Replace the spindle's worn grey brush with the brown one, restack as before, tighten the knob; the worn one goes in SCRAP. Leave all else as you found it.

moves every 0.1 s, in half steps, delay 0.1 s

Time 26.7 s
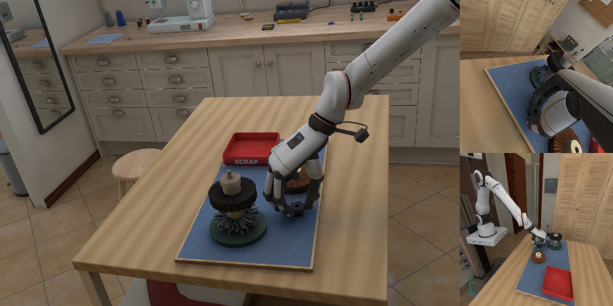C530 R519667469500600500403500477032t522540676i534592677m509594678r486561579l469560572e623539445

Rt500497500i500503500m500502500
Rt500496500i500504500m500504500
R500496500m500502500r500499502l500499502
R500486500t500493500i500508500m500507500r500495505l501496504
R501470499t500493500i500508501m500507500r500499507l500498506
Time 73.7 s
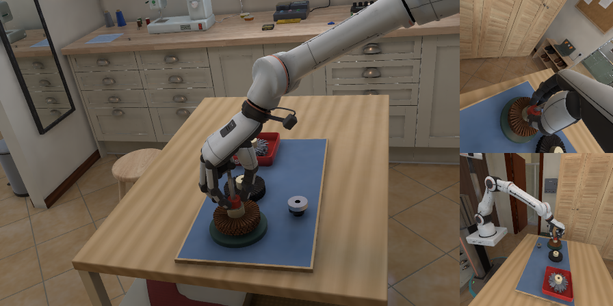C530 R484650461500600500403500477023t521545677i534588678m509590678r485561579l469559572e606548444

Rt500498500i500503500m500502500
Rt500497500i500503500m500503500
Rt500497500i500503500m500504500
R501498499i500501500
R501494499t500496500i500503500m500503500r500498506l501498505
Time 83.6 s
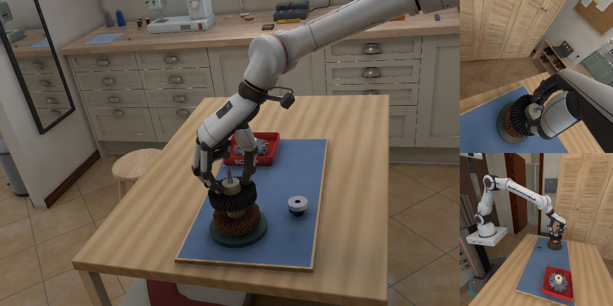C530 R483637461500600500403500477050t521530677i534602678m509602678r486557594l469556583e609546443

R501442501l501499501
R507434502
R518442502
R539456510
R566474515
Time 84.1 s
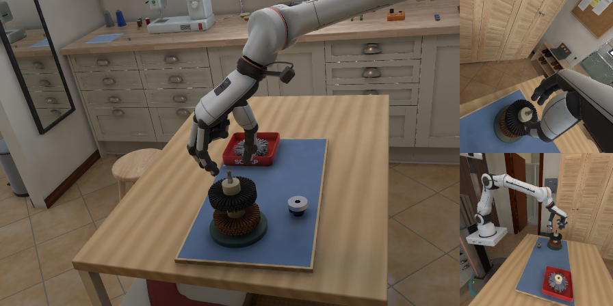C530 R486624462500600500403500477055t521528677i534604678m509604678r486557594l470555584e615542442

R587494519
R597516518
R593538520
R586556518
R572572515
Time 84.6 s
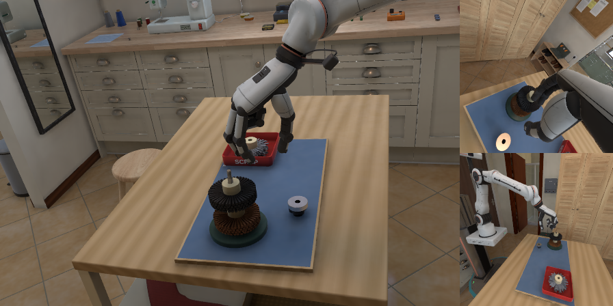C530 R508627467499600500403499477055t521528677i534604678m509604678r486557594l470555584e632535438

R558586512
R541590508
R525586504
R514568500
R507546502
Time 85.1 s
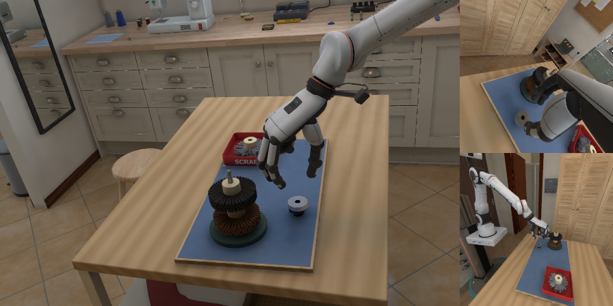C530 R520650469500600500403500477055t521528677i534604678m509604678r486557594l470555584e631536440

R503524500
R503510500
hold
hold
hold
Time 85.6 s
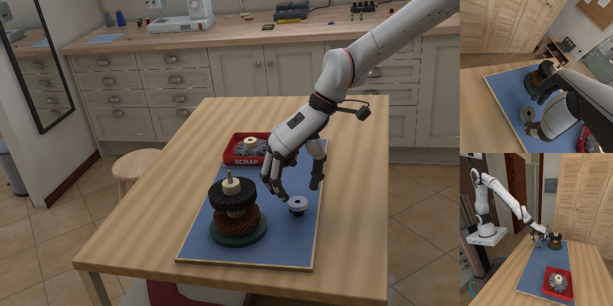C530 R520655469500600500403500477055t521528677i534604678m509604678r486557594l470555584e629536441

R501506499
R501516499
R501530499
R500536500t500503500i500498500m500497500
R500530500t500504499i500499500m500498499
R503520500t501508499i500498500m500497499r500500497l500500498
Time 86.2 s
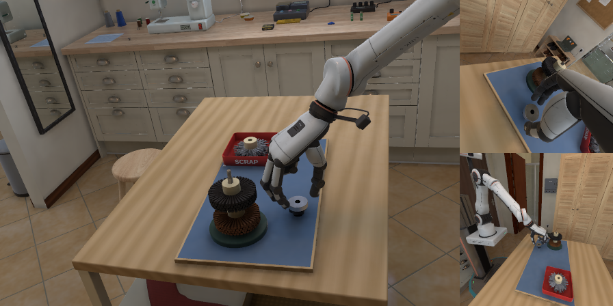C530 R520661469500600500403500477052t521529677i534603678m509603678r486557594l470555584e626538443

R503510500t500505500i500497500m500496500r499500500l500500501
Rt500508500i500491500m500491500r500500501l500500501
R501500499t500499500i500500501m500500501
Rt500503499i499500500m500500499r500500499l500500499
Rt500509498i499500499m500499498r500500496l501500496
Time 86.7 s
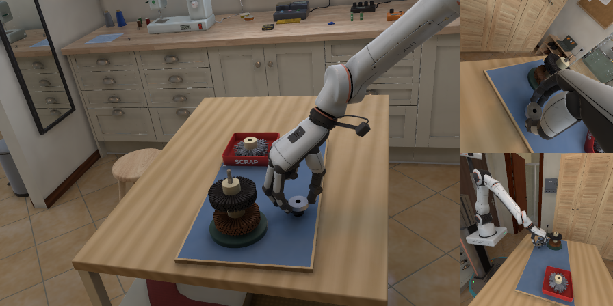C530 R520664469500600500403500477043t522535676i534599678m509599678r486557594l470555585e625538444

Rt501510498i499496499m500496498l501501496
R503496500t500510498i500494499m500494499r500500496l501501496
R503486500r500500496l501501496
R501472501m500494499r500500496
R500450500m500494498r500501496l501501497
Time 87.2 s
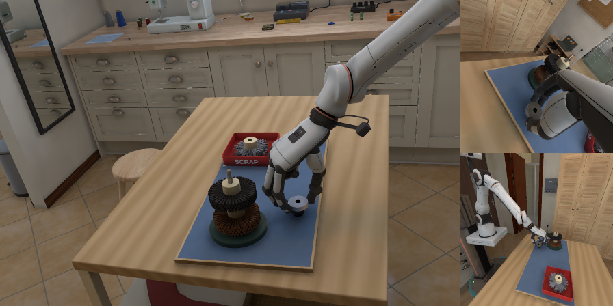C530 R520662469500600500403500477040t522537676i534599678m509599678r486557588l470557578e626538443

R499430499r500501496l500501497
R493412498
R486402497t501510498r499501496l500501497
R476404495
R468406492
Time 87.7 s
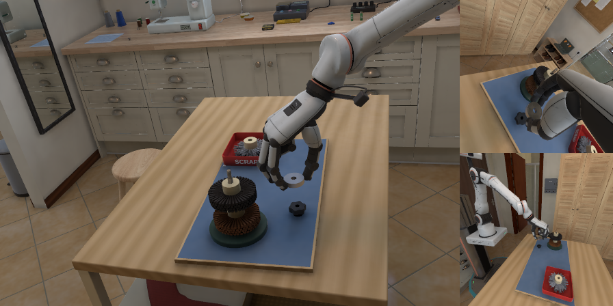C530 R518641469500600500403500477040t522537676i534598678m509599677r486558582l470558574e633535439

R455412490r500502498l500501499
R444418487
R430434484
R418448481r499502499
R413472481
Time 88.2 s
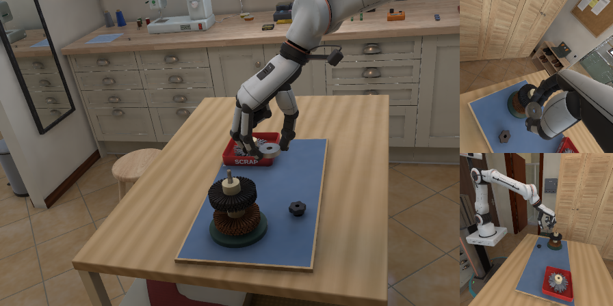C530 R503620465501600500403501477040t522537676i534598678m509599677r486560580l469559573e625538440

R414494482
R430520484
R451534489
R476536492
R493528498
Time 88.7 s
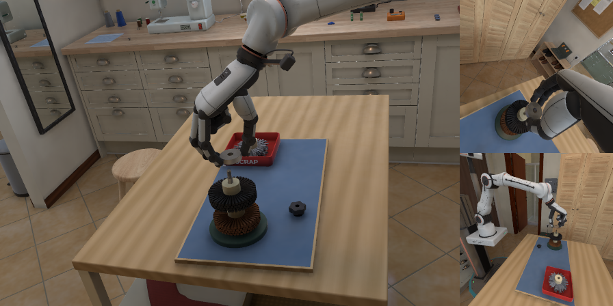C530 R484623461502600500403502477040t522537676i534598678m509599677r485561579l469559573e611545442

R503514500
hold
hold
R501498501
hold
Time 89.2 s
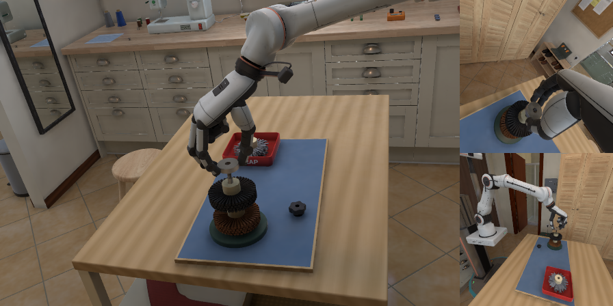C530 R483626461500600500403500477040t522537676i534598678m509599677r485561579l469559573e611544442

hold
R501502501
R501506504
R501512504
R501518501
R501526499
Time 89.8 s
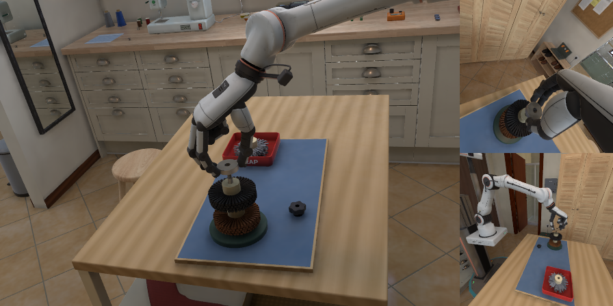C530 R483628461500600500403500477040t522537676i534598678m509599677r485561579l469559573e610545443

R504532499
R504530499
R503522500t500508498i499496499m500496499
R503512500t500503500i500499500m500499500
Rt500499500i500501500m500501500
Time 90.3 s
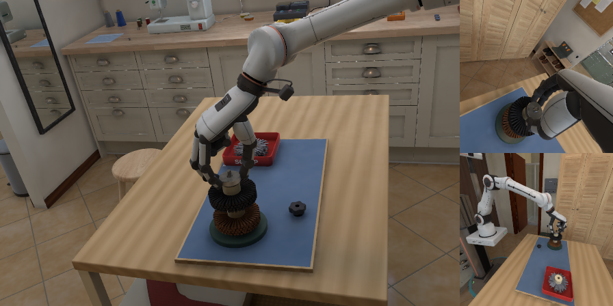C530 R483636461500600500403500477040t522537676i533598678m509599677r485561580l469559573e609546443

Rt500499500i500502500
Rt500498500i500502500m500502500
Ri500502500m500502500
hold
R500496500t500497500m500502500r500499502l500499502
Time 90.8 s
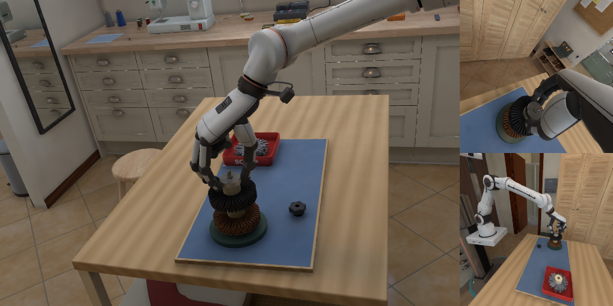C530 R483636461500600500403500477046t522535676i534602678m509602678r485561579l469559573e609546443

R500486500t500496500i500502500l500500504
R503470500t500496500r500497508l501497507
R503448500r500498505l502496506
R504436502t500500501i500498500m500498500r500498511l502497508
R513442502t500504500i500498500m500499500r500499507l501499505
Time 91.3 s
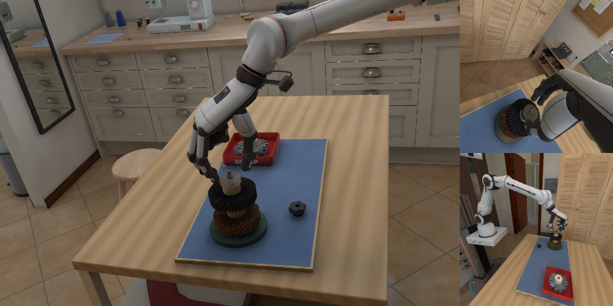C530 R483627461500600500403500477051t521530676i534603678m509603678r486557588l470555581e611545442

R530456505t500501500m500498500r500500506
R555480511t500503500i500499500r500500501
R577500518t500499500r500500501
R589524518
R591540518
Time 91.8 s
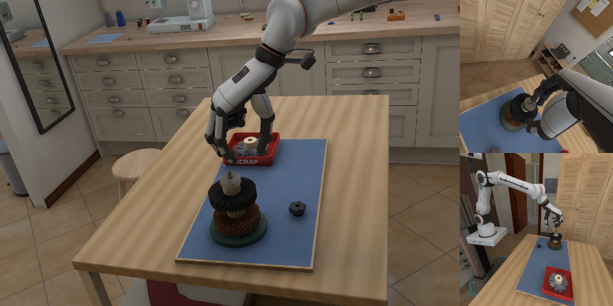C530 R499623465499600500403499477047t522533676i534601678m509601678r486557594l470555584e624538440

R586558515
R577572515
R565584513
R548588510
R531586507
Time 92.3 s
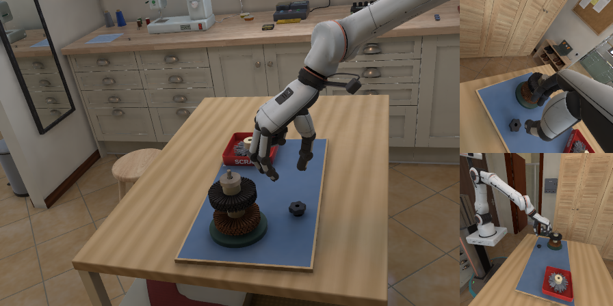C530 R517643469499600500403499477047t521532676i534601678m509601678r486557594l470555584e632535439

R520580503
R510558502
R506536500
R503516500
hold
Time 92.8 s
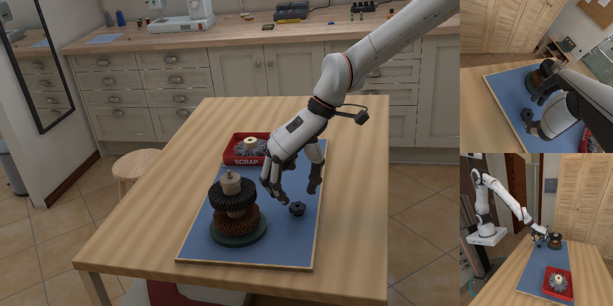C530 R519658469500600500403500477047t521532676i534601678m509601678r486557594l470555584e627537442

hold
hold
R501506499500504500500
R501516499500510500500
R501528499500516500500
R503536500500518500500t500502500i500498500m500498500
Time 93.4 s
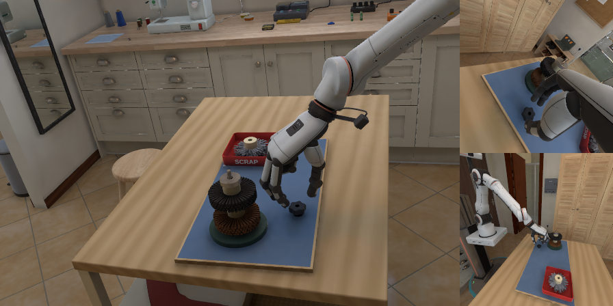C530 R519660469500600500402500482047t521532676i534601678m509601678r486557594l470555584e626538442

R504534499501512501500i500499500m500499500
R501522499t500508498i500497499m500497499r500500497l500501498
R501510499t499500500i500501500m499500500r501500500l500500501
R501502501500500500500t500506499i500497499m500497499r500500499l501500499
Rt500498501i500500501m500499501r500500502l501500501
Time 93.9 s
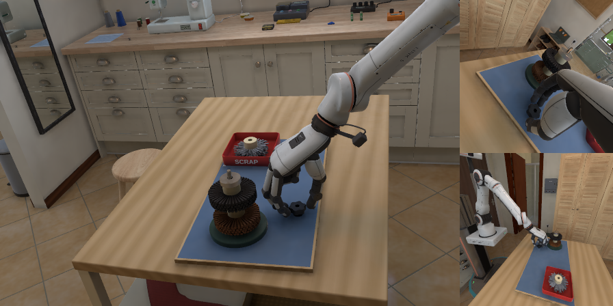C530 R519667469500600500401500490041t521536676i534599677m509599677r486557593l469556584e624538443

Rt501500500m500500501r499500500
R501498499t501506499i500498500m500497500r500501498l500500498
Rt500503501i500496500m500496500r500500501l500500501
Ri500495500m500495500r500500501
Rt499495501m500501500
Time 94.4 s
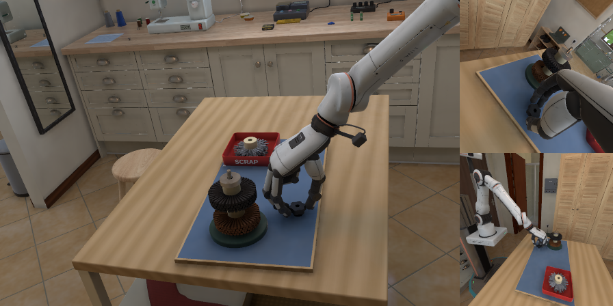C530 R519667469500600500401500490034t522540676i534596678m509595678r486557593l470556584e624538443

R503498500i500495500
Rt500503500i500499500m500499500
Rt501512498i499497499m500494499r500500498l501500498
Rt501519496i499494498m500491498r500500496l501500496
Rt501514496r500500496
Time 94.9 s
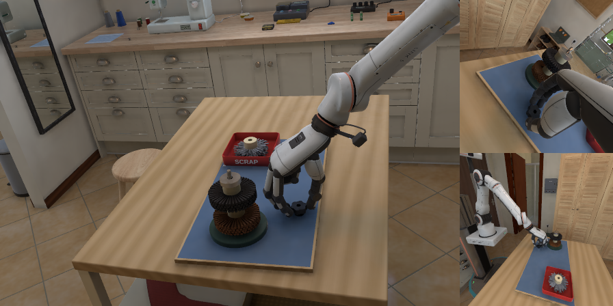C530 R519667469500600500401500490032t522540677i533593678m509594678r486557593l470556584e625538443

Rt500514497i499492498m499493498r500500496l501501496
Rm499492498r500500496l501501496
Rt500514497r500500496
Rt501515496i499492498m500492497r500501496l500501497
Rr500501496l500501497
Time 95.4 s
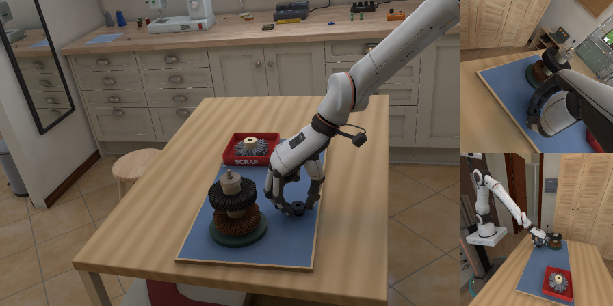C530 R519667469500600500401500490031t522540677i534592678m508593678r486557586l470557578e625538443

R501496499t500516496r500501496l500501497
R501486499i499492498r500501496l500501497
R501472501t500517496l500501497
R500450500500496500500t500517495m500492497r499502498l500501498
R500432500500490500500
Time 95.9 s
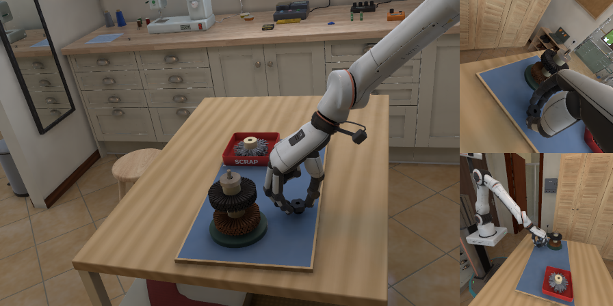C530 R519661469500600500401500489030t522541677i534592678m509593678r486559581l469559573e627537441

R496416498500484500500t501519495i498491498m500491497r499502499
R489406497500482500500r500502499
R479400495499480499500i498490497m500490496
R472402494499480499500
R461408493499480499500
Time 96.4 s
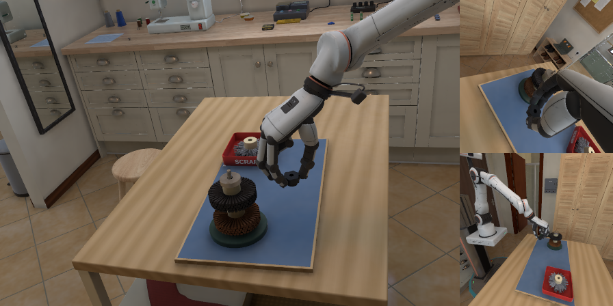C530 R516639468500600501403500474030t522541676i533591678m509593678r486561580l469559572e632535439

R449416490499480499500
R435426487499480499500
R427438484500480500500
R417456482499480501500
R411476479499482501500
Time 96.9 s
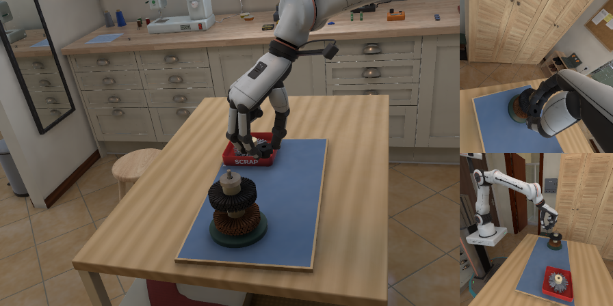C530 R500619465501600501410501456030t522541677i533591678m509593677r486561580l469559572e618541444

R424504484499486501500
R444522487499490501500
R469528493
R490524495
R501514499
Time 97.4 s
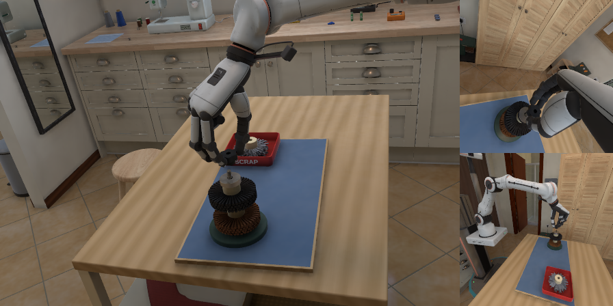C530 R484622461501600500415501447030t522541677i533591678m509593677r486561580l469559572e605550447

R503504500500500503500
hold
hold
R500500500
R496502498
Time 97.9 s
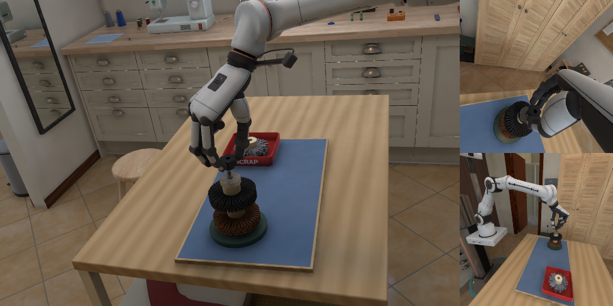C530 R484624461500600500415500447030t522541677i533591678m509593677r486561580l469559572e605549447

R494504497t500519495i499491498
R499506499
R501508499
R503510500
R503510500
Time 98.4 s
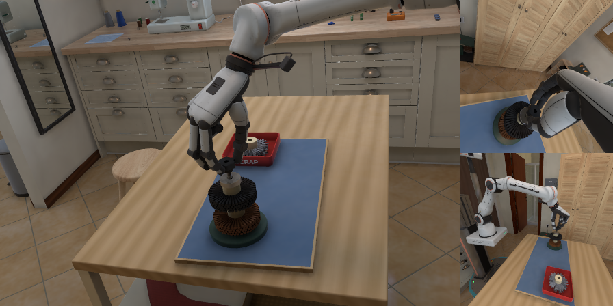C530 R483625461500600500415500448030t521541677i534591678m509593677r486561580l469559572e604550447

R503498500
hold
hold
hold
hold
hold
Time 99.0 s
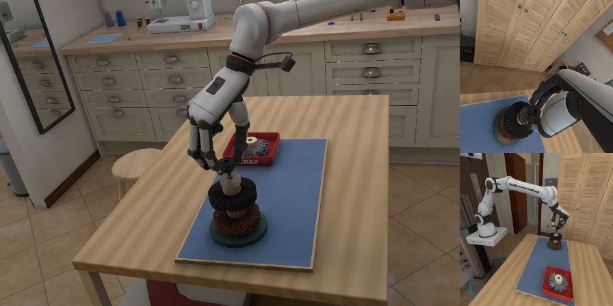C530 R483625461500600500415500448030t521541677i534591678m509593677r486561580l469559572e604550447

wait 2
R501500499
R500502500
R499502499
hold
R503500497
R504500496
R506502497
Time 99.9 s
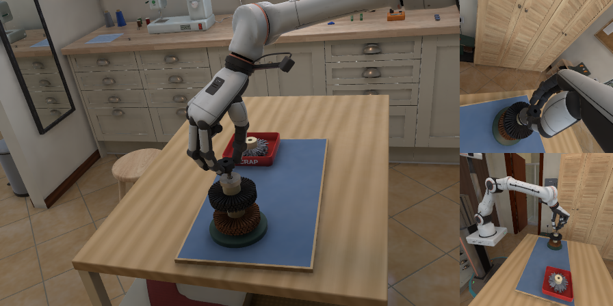C530 R483625461500600500415500448030t521541677i534591678m509593677r486561580l469559572e604550447

R507502499
R507500502
R507500504
R503502506
R500498506
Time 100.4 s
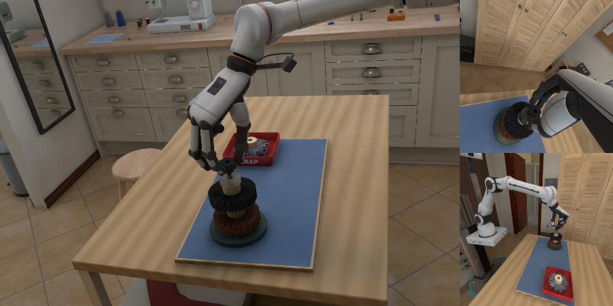C530 R483626461500600500415500447030t521541677i534591678m509593677r486561580l469559572e605550447

R500498503
R499498501
R497502500
R497502500
R499502499
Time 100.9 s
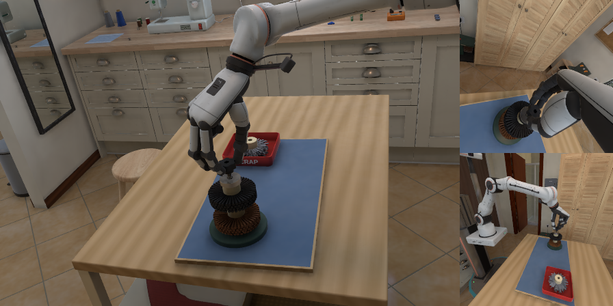C530 R483626461501600500415500448030t522541677i534591678m509593677r486561580l469559572e604551447

R501502499
R504500499
hold
hold
hold
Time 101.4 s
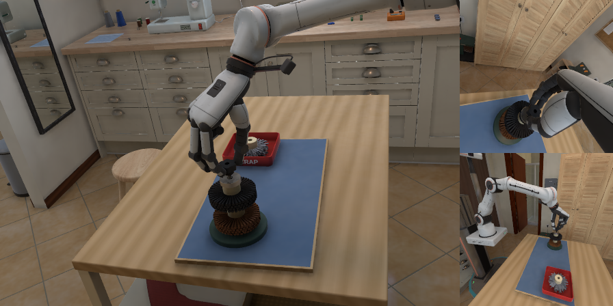C530 R483627461500600500415500448030t522541677i534591678m509593677r486561580l469559572e604550447

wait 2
R503500500
R503504500
R501508499
R501508499
R503508500
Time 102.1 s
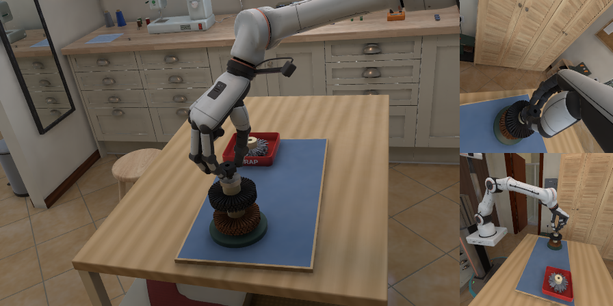C530 R483628461500600500415500448030t522541677i534591678m509593677r486561580l469559572e604550447

R503508500
R500508500
R503498500
R503498500
hold
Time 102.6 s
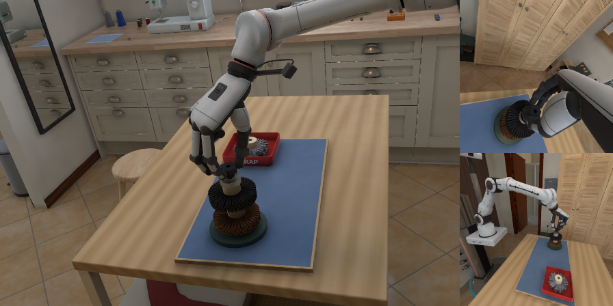C530 R483629461500600500415500448030t521540677i534591678m509592677r486561580l469559572e604550447

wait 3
R500498500500526500500
R499498499501550501500
R499498499501560501500m499492497
R499498499501558501500
R500500500501554501500
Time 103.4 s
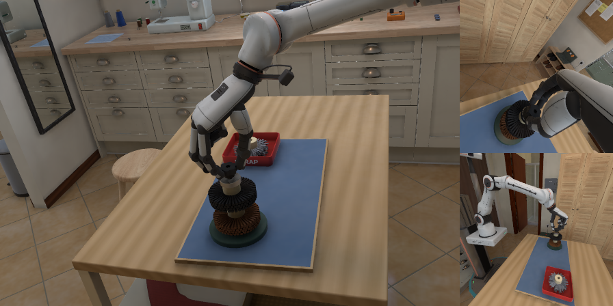C530 R483629461501600499402500480030t521540677i534590678m509592677r486561580l469559572e611544441

R500498500503550500500
R499498501503548500500
R497498500504544502500t501513497i499495499m500495499
R500498500504524502500t500503500i500499500m500499500
R500498500501508501500t500499500i500501500m500501500
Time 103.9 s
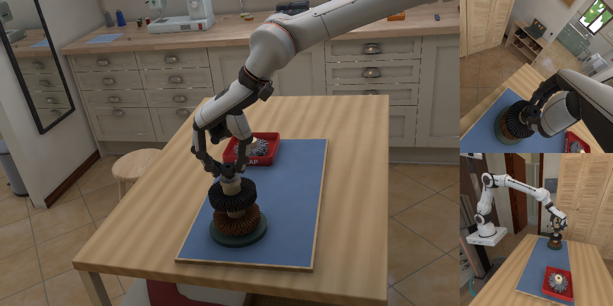C530 R482629461500600500403500524030t521540677i534590678m508592677r486561580l469559572e614542437

Ri500502500m500501500
Rt501499500i500503500m500502500
Rt501499500i500503500m500503500
Rt501494499i500508500m500507500r500499502l500499502
Rt500493499r500499505l501496504
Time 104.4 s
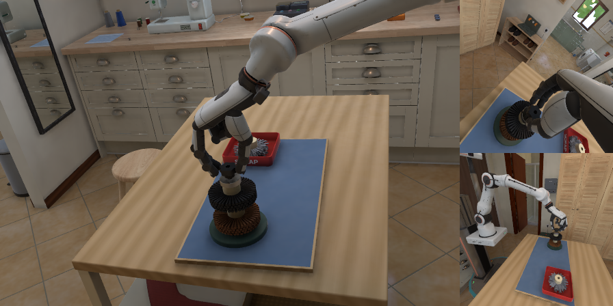C530 R482629461500600500403500525037t521536677i534594678m508595678r486561580l469559572e614542437

Rt500495499i500506500r500498505l501497507
Rt500499500r500498509l501499504
R501498501l501500503
R497498503r500499507l500500502
R496498504r500500503l500500502
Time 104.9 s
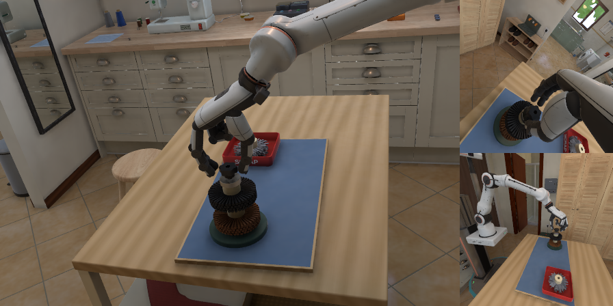C530 R482629461500600500403500525048t521531676i534601678m509601678r486558590l470556579e614542437

Rr500500503l500500502
Rl501500502
Rr500499501l501500502
Rl500500503
R496498496
R481498482l500500502
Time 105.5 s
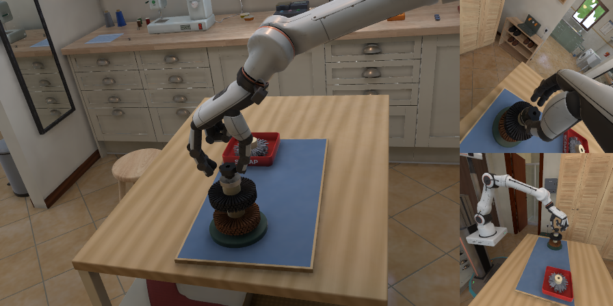C530 R481629461500600500403500525048t521531676i534601678m509601678r486557594l470556584e613543437

R465500475t500501500
R455500482
R453498500t501506500
R458498523t500507499
R472498540t499507499
